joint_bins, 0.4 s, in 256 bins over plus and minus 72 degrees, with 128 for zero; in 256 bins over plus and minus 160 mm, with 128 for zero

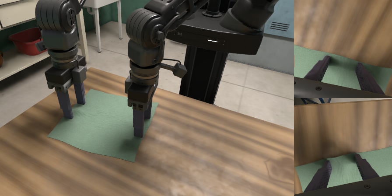R joints 11 66 16 54 -39 65 -86, 668 -221 764, 0 0 -100, -99 -17 0, 57. L joints -20 73 -4 53 -17 62 -52, 631 -15 764, 0 0 -100, 98 18 0, 64. Torso joints 517. Camera 1018 168 1174, -73 -33 -60, -44 90 4

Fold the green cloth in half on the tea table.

129 127 128 129 128 127 128 93 128 128 128 128 128 128 128 106 128
